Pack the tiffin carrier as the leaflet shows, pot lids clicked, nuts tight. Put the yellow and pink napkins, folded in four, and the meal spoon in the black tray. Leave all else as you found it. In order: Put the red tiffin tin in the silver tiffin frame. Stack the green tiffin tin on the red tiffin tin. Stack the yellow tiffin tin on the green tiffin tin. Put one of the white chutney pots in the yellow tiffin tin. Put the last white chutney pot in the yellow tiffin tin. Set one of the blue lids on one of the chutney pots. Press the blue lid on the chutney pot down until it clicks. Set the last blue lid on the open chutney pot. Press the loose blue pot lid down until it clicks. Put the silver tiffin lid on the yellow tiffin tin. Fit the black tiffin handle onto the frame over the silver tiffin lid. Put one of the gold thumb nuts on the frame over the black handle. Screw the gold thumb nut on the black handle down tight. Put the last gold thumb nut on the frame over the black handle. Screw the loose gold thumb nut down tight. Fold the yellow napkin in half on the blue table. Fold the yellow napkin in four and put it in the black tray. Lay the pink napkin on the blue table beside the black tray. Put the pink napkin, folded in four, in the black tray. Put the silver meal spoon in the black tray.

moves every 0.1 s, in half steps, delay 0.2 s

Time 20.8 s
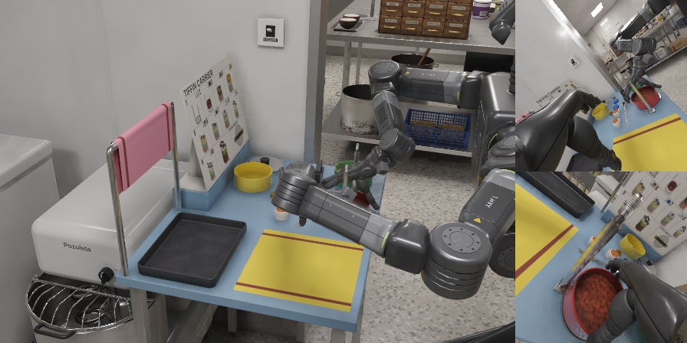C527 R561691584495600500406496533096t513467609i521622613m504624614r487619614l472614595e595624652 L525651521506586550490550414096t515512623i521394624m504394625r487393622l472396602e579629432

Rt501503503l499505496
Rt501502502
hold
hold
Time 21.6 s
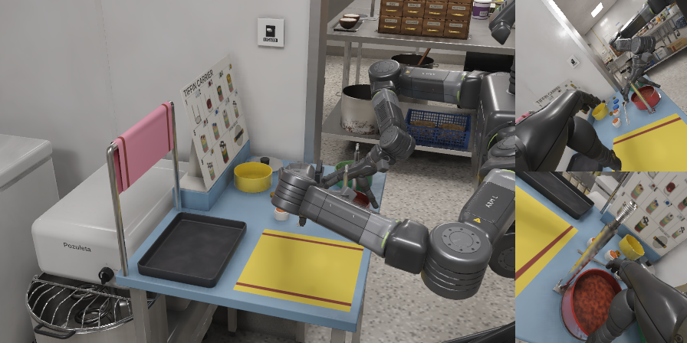C527 R561687584495600500406496533096t515469612i521622613m504623614r487623611l471619590e595621652 L525651521506586550490550414096t515512623i521394624m504394625r487393622l472396602e579629432

R503406501
R503404501
R501404502499500498500
R501404502499500496500
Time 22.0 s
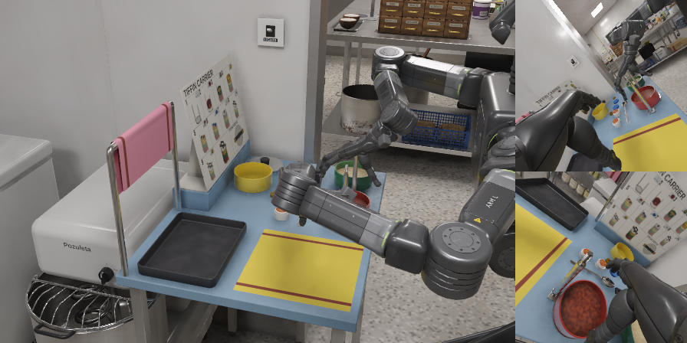C527 R561668584497600500406497533096t515471612i521622613m504623614r487623611l471619590e596610653 L525651520506586550490550414096t515512623i521394624m504394625r487393622l472396602e579629432

R501406502
R503410507501500497500
R507428523
R513450542499498498500
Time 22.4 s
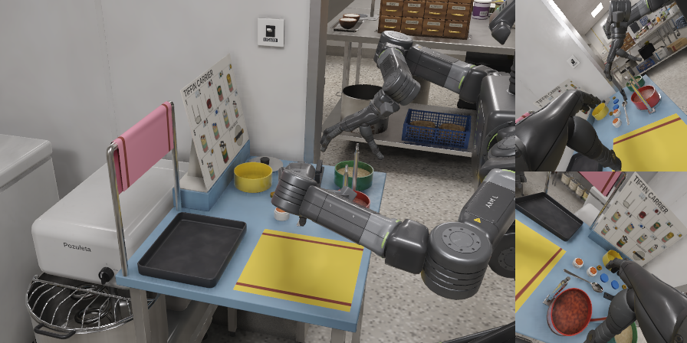C527 R561649584499600500406499533096t515471613i521622613m504623614r487623611l471619590e599599654 L525651520506586550490550414096t515512623i521394624m504394625r487393622l472396602e579629432

R520476565
R523494584500498500500
R524502592500498500500
R524502592500496500500
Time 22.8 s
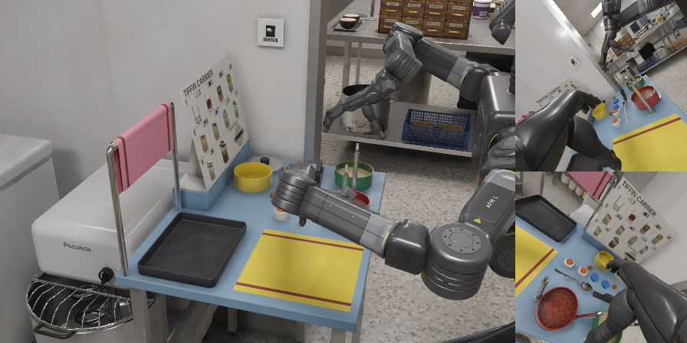C527 R564643597500600500405500532096t515471613i521622613m504623614r487623611l471619590e611598665 L525651521506586550490550414096t515512623i521394624m504394625r487393622l472396602e579629432

R526502591
R526504591500498500500
R523506590500498500500e601522542
R522508588
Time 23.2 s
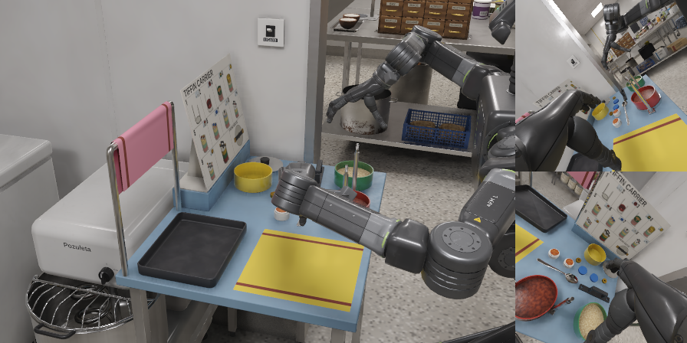C527 R569643616500600500405500530096t515471613i521622613m504623614r487623611l471619590e630604678 L525651521506586550490550414096t515512623i521394624m504394625r487393622l472396602e579629432

R522518575500498500500
R517534560500496500500
R511552543
R507566527
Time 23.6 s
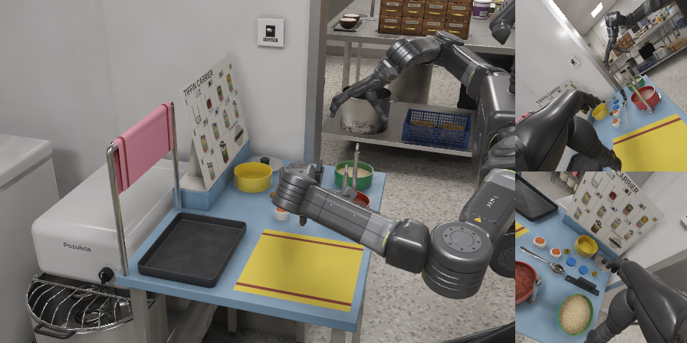C527 R573648632500600499404500528096t515471613i521622613m504623614r487623611l471619590e649610684 L526650521506586550490550414096t515512623i521394624m504394625r487393622l472396602e579629432

R503578514
R501588504
R502582499
R502572499
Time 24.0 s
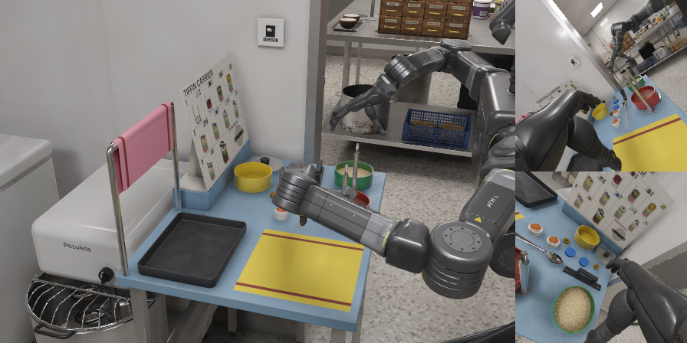C527 R574664635500600500404500528096t515471613i521622613m504623614r487623611l471619590e654616685 L525650521505587550490550414096t515512623i521394624m504394625r487393622l472396602e579629432

R500554500
R500538500
R500518500
hold
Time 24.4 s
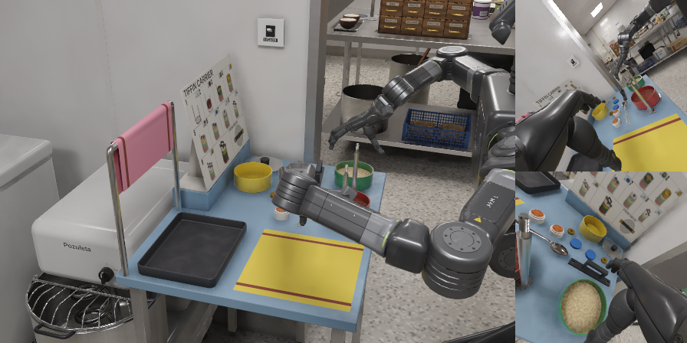C527 R574676635500600500404500528096t515471613i521622613m504623614r487623611l471619590e653620685 L525650521505587550490550414096t515512623i521394624m504394625r487393622l472396602e579629432

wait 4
R500498500
hold
hold
R500512500e496494500
R500528500e493502499
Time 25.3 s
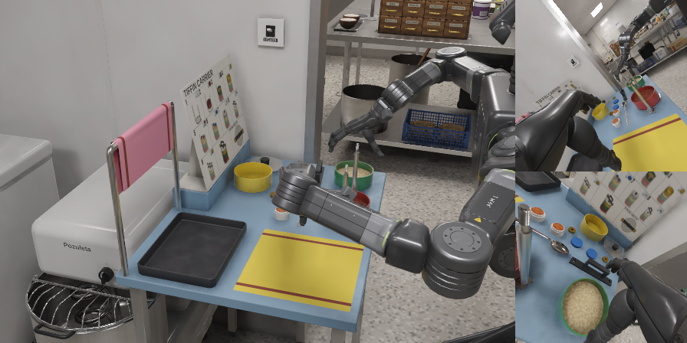C527 R574677635500600500404500528096t515471613i521622613m504623614r487623611l471619590e653620685 L525650521506587550490550414096t515512623i521394624m504394625r487393622l472396602e579629432

R501542502
R503552501
R503550501
R502544499
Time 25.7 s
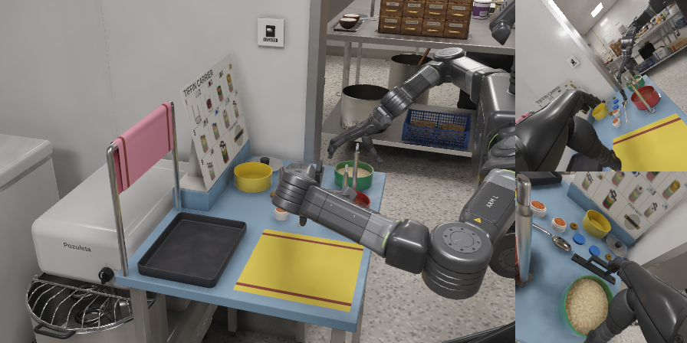C527 R573685635500600500404500528096t515471613i521622613m504623614r487623611l471619590e652622685 L525651521506587550490550414096t515512623i521394624m504394625r487393622l472396602e579629432

R502534499
R502524499
R500512500
hold
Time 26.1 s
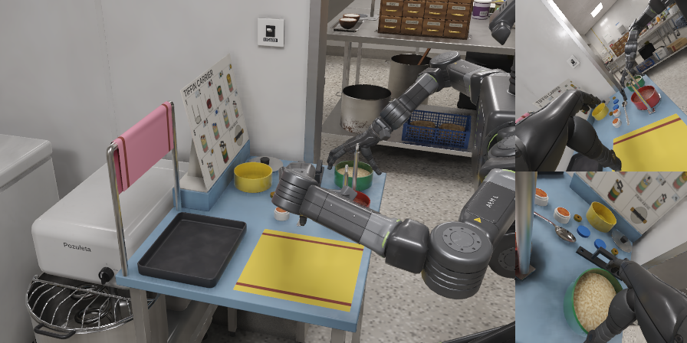C527 R574693635500600500404500528096t515471613i521622613m504623614r487623611l471619590e651625684 L525650521506587550490550414096t515512623i521394624m504394625r487393622l472396602e579629432

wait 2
Rt500502502i500495504m500496504r500496504l501497503
hold
Ri500494504m500495504r500495504l501497503
Rt500502501i500493504m500494504r500493504l500496504
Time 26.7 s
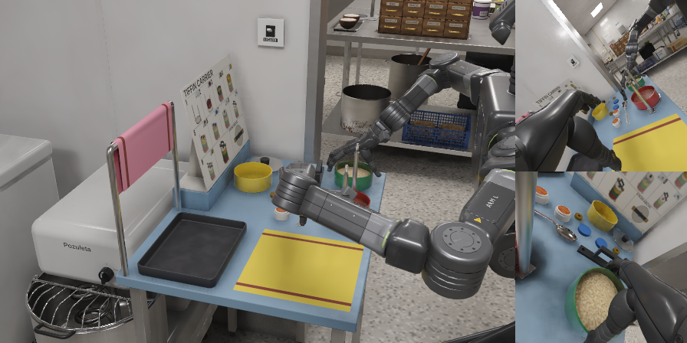C527 R573694635500600500404500528096t515472614i521620615m504621616r487622613l471618592e651625684 L525650521506587550490550414096t515512623i521394624m504394625r487393622l472396602e579629432

Rt500503502i500494504m500494504r500493504l500496504
Rt500503502i499500500m500494503r500494504l500495504
Rt500504502i500501499m500494503r500495503l500495504
Rt500499500m500494503r500494503l500496503
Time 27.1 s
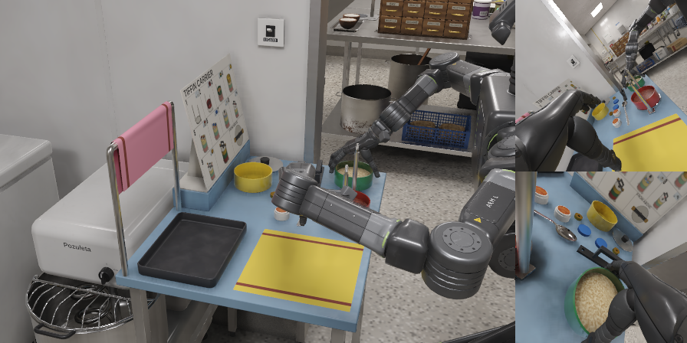C527 R573693635500600500404500528096t515475616i521615619m504614621r487614618l472613596e651625684 L525650521506587550490550414096t515512623i521394624m504394625r487393622l472396602e579629432

Rt500498499r500494502l500496503
Rt500504502i500497502m500500499r500498501l500496502
Rt500515505i500493503m500499499
Rt500522507i499489504m500497500l500499501
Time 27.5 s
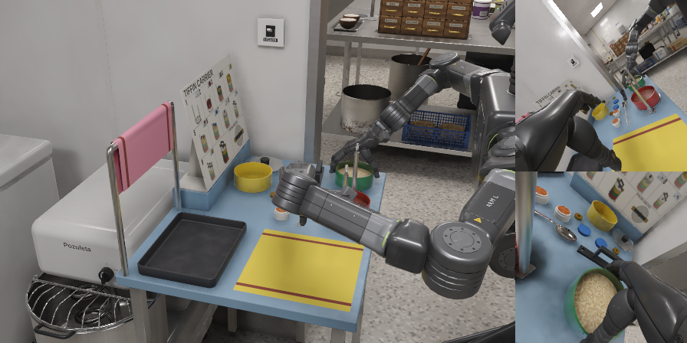C527 R573694635500600500404500528096t515475616i521616618m504610624r488607621l472608600e651625684 L525650521506587550490550414096t515512623i521394624m504394625r487393622l472396602e579629432

Rt500519505i500489503m500493501
Rt500514504i500488504m500491502r500496501
Rt499513503r500494501
Rt498512503m500490502
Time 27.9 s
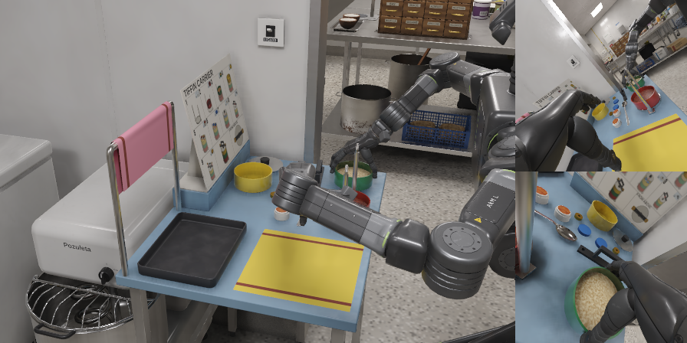C527 R574693635500600500404500528096t516484620i521614619m504612622r487609621l472606601e651625684 L526650521505587550490550414096t515512623i521394624m504394625r487393622l472396602e579629432

hold
hold
R503494501t497512503i500488505r501496501
R503488501
R500478500
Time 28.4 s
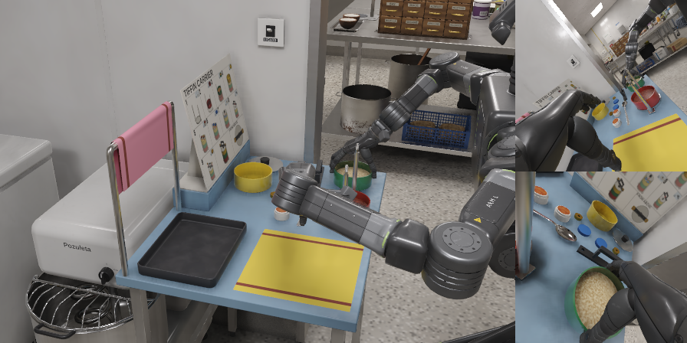C527 R574693635501600499404501528096t516484620i521614619m504612623r487608621l472606601e651625684 L525650521506587550490550414096t515512623i521394624m504394625r487393622l472396602e579629432

R500470500
R502460499t497511502
R502452499
R500444500
